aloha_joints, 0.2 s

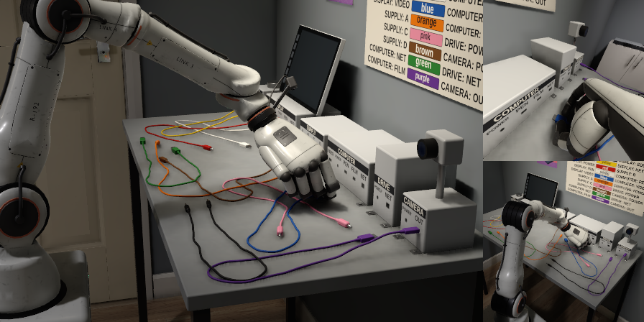R joints -19 13 108 -67 59 117, 680 75 807, 39 13 -91, 28 -96 -2, 4, tips 27 47 155, 26 82 157, 9 64 88, -14 62 78, -32 60 71. Torso joints 290. Base. Camera 200 -1203 1327, 22 92 -31, 97 -24 -1
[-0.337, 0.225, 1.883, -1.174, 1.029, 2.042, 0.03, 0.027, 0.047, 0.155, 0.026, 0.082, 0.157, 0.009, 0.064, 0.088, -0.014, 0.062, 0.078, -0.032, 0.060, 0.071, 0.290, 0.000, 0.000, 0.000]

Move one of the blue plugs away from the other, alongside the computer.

[-0.337, 0.225, 1.883, -1.174, 1.029, 2.042, 0.00, 0.027, 0.049, 0.154, 0.026, 0.081, 0.156, 0.009, 0.064, 0.088, -0.015, 0.062, 0.077, -0.031, 0.060, 0.071, 0.290, 0.000, 0.000, 0.000]
